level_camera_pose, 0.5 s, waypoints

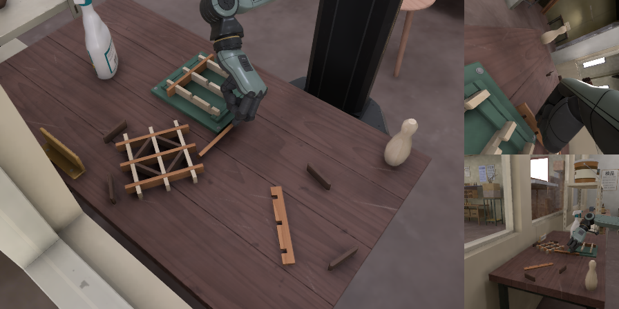R -7 741 649, -32 87 -39, 77 -1 -64, 0, tips 27 53 96, 23 57 149, 8 52 90, -13 48 80. Base. Camera 777, -2 80 59, 100 2 0
R498685412468587461577499436000t500500500i500500500m500500500r500500500 B500500500

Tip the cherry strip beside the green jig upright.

R497685413468587461577500436000t500501500i500497499r500500501
